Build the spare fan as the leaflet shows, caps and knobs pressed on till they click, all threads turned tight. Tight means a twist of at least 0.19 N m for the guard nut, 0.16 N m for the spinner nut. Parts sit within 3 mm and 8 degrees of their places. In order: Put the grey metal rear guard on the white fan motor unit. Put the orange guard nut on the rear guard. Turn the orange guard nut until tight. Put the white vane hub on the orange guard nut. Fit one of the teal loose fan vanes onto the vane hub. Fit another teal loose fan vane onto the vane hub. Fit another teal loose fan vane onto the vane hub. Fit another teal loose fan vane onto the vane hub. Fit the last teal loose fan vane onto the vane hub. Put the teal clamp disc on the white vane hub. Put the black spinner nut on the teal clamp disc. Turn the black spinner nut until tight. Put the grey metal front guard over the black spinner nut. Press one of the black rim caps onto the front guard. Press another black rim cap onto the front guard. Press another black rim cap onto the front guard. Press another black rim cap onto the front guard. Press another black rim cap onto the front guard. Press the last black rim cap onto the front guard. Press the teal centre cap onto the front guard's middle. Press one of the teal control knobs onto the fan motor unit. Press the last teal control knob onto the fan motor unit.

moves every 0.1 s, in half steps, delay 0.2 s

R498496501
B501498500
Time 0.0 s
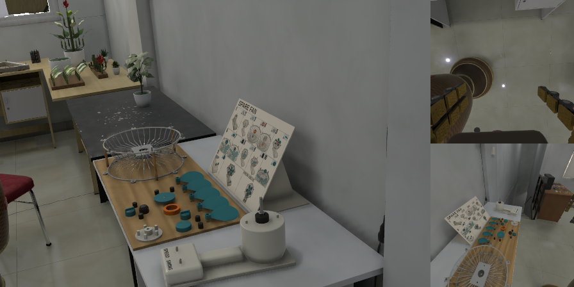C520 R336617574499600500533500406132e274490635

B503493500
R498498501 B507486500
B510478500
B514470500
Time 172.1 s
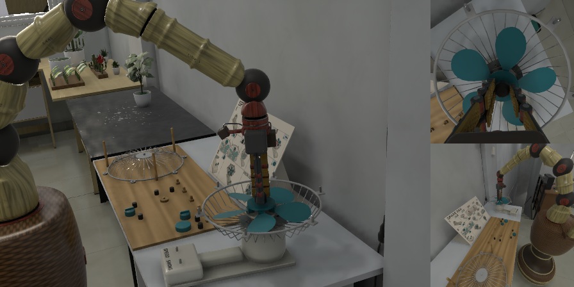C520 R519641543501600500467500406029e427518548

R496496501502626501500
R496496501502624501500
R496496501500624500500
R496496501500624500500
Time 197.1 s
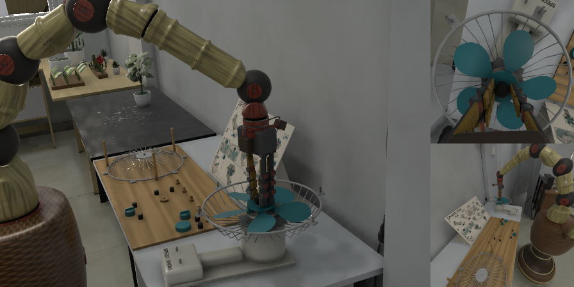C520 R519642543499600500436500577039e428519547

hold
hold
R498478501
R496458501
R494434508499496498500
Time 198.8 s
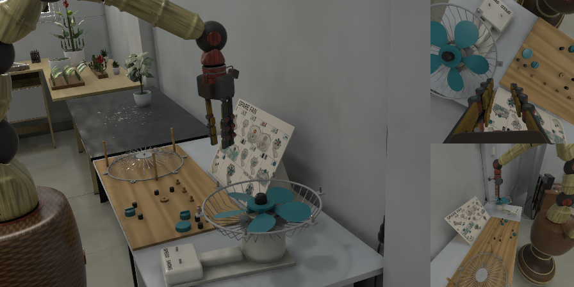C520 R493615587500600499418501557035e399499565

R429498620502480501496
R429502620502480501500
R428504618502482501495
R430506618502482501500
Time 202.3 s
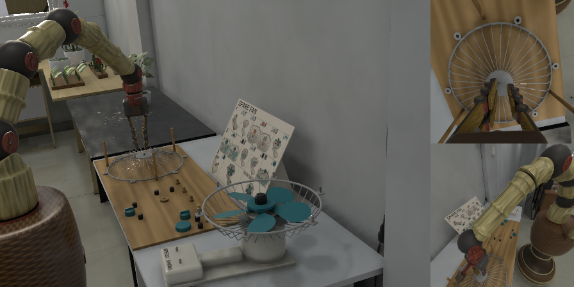C520 R416662719501600500401501483021e384535635

hold
R505512497
R511526495
R511538493
R505532497
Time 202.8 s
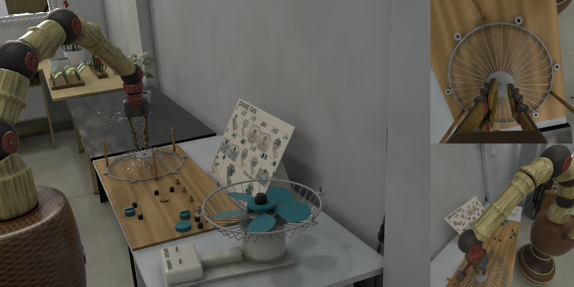C520 R417663718501600500401501483021e384536635

R499520496
hold
hold
R499496496500500500480
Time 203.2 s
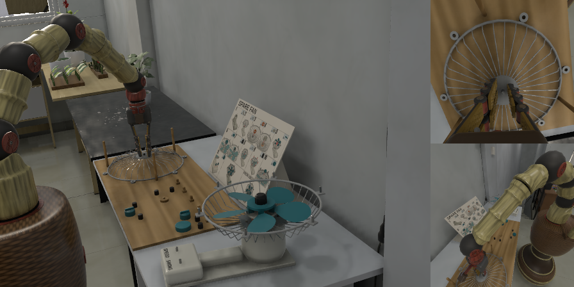C520 R418670718500600500401500483021e386540637

hold
hold
R499496498
hold
hold
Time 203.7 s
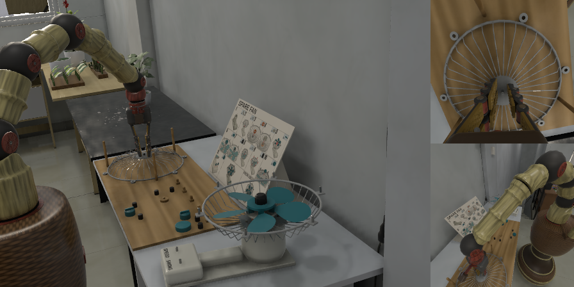C520 R418670718500600500401500483019e386540637

hold
hold
hold
hold
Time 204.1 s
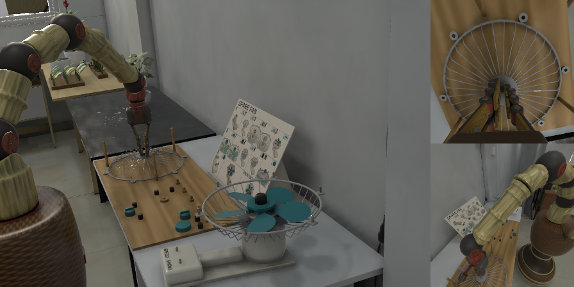C520 R418670718500600500401500483007e386540637

hold
hold
R499478498
R499456498
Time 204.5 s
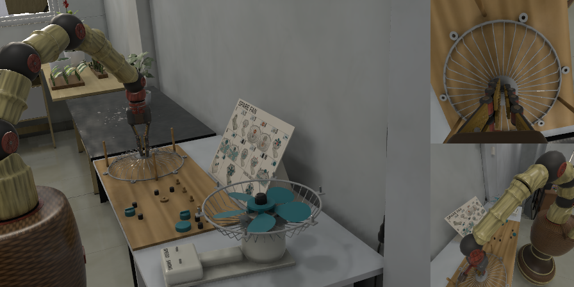C520 R418670718500600500401500483007e386540637

R499418498
R497390497
R498366499
R498366494
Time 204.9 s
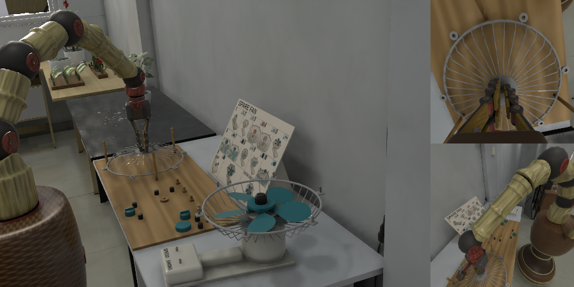C520 R418660718501600500401501483007e384532633

R507380486
R515398471
R528410449501502502500
R539414428
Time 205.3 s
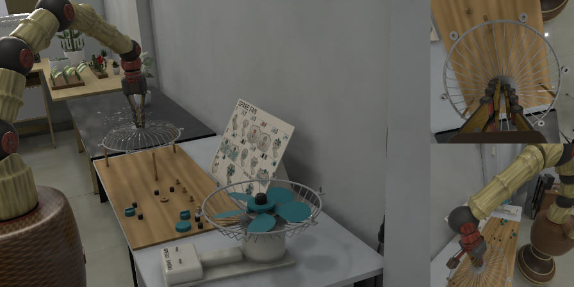C520 R419637717501600500401501483007e382524627

R550420406500502500500
R558430391498502499500
R564440384498504501500
R568448381498504501500
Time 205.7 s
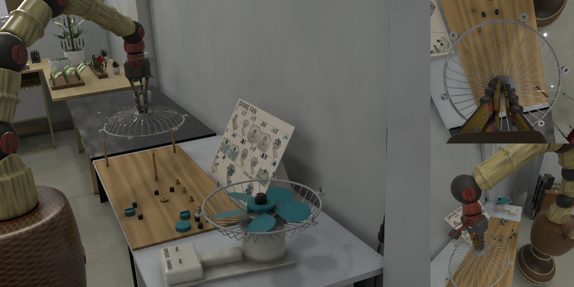C520 R428619701500600501401500484007e383509610

R569456378
R568460376498502499500
R568466374
R568468374498502499500
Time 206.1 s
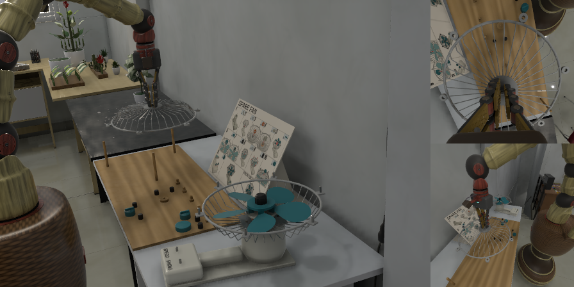C520 R441610678500600501401500486007e384501595

R570474374498504499500
R572476375
R572480373
R572482373498502501500
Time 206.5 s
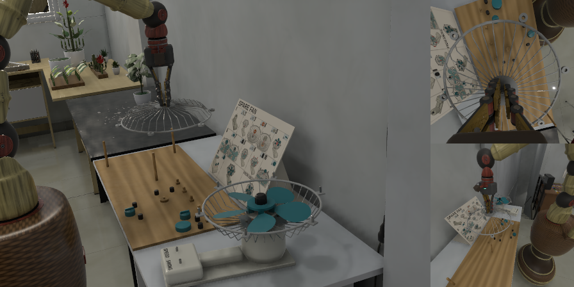C520 R455604653500600501401500489007e385497582

R571486371
R571488371498504499500
R571492371
R572492373
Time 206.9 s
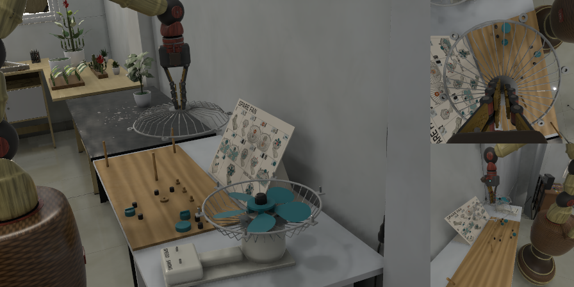C520 R470602627499600501401499490007e387495573

R573496371498502499500
R573500371498504499500
R571504371
R572506373499502498500
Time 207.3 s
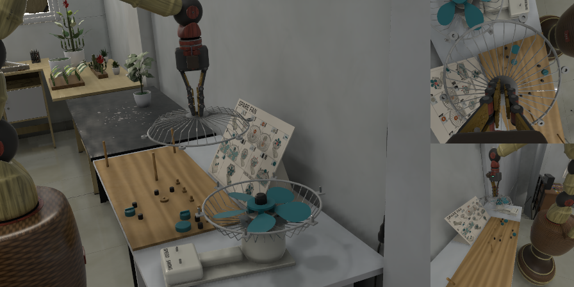C520 R484601602499600500400499492007e393496566

R571510371499502498500
R571516371
R572522373498502499500
R572528375498504499500
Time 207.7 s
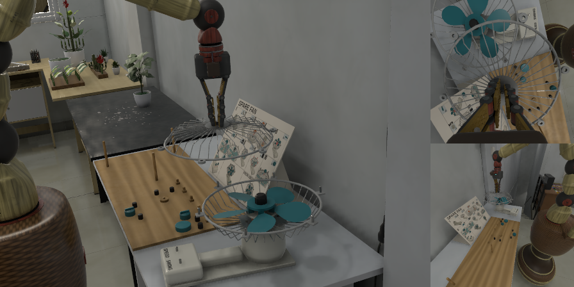C520 R498603577499600501400499494007e402499559

R570540380
R563550388498502499500
R549560410498502499500
R533564437
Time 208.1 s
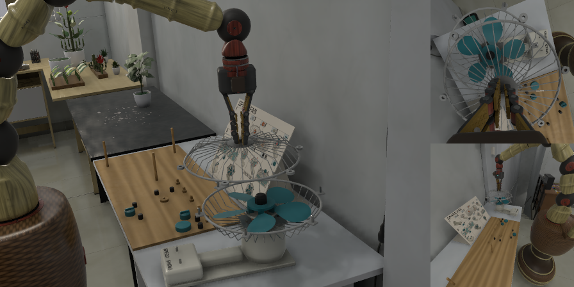C520 R513610552499600500400499495007e415507551

R517560469
R505550488
R499528498
R498510501
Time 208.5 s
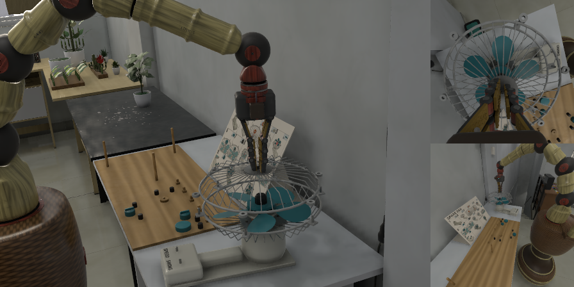C520 R519623541499600500400499496007e422513547

hold
hold
hold
hold
R497496505
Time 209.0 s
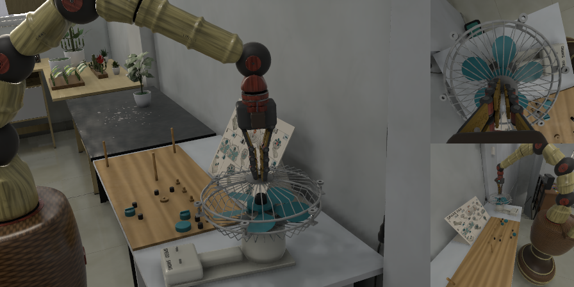C520 R519626541499600500400499496007e423513547

R495496505
hold
hold
hold
R498498501500502500500
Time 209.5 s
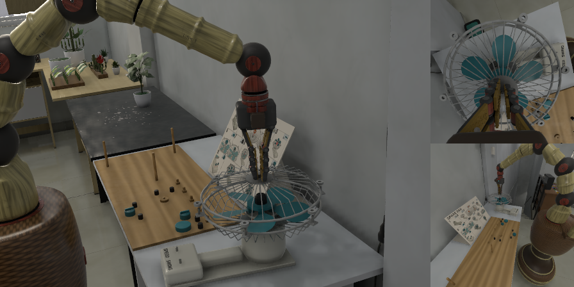C520 R519626541499600500400499496007e423513547

R500502500
R500504500
R500504500
R499504502
R499506502
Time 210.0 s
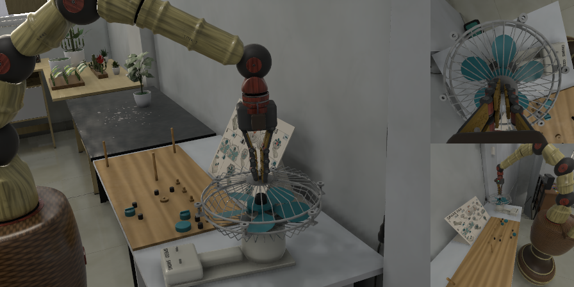C520 R519627541499600500400499497007e424514547

R496506501
R498506501
R498504501
R496506501
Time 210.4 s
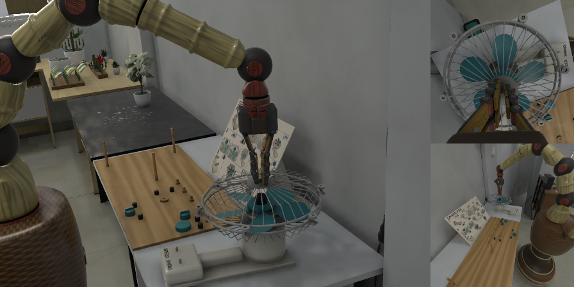C520 R519629541499600499400499497007e424515547

R496506501
R496506501
R498502501
R496500501
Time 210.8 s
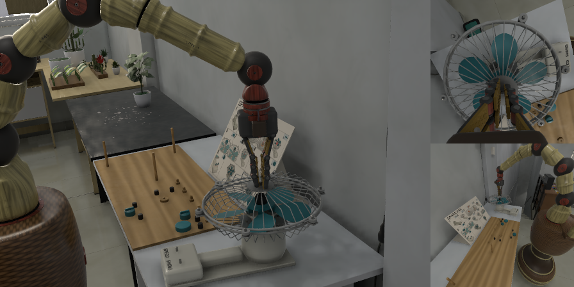C520 R519631541499600500400499497007e425516547

hold
hold
R498498501500500500513
hold
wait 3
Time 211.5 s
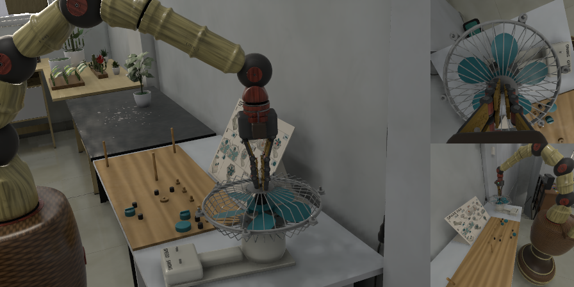C520 R519632541499600500400499497007e425516547

hold
hold
hold
hold
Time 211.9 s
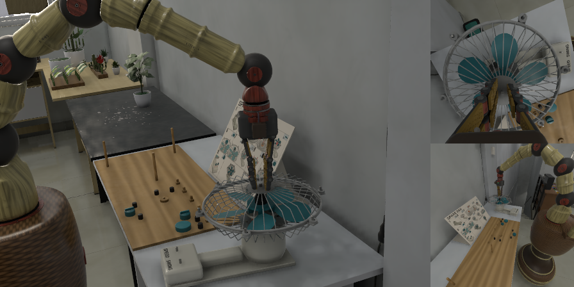C520 R519632541499600500400499497020e425516547

hold
R497484503
R495470503500502500500
R492458508499506498500
R479458516500510500500
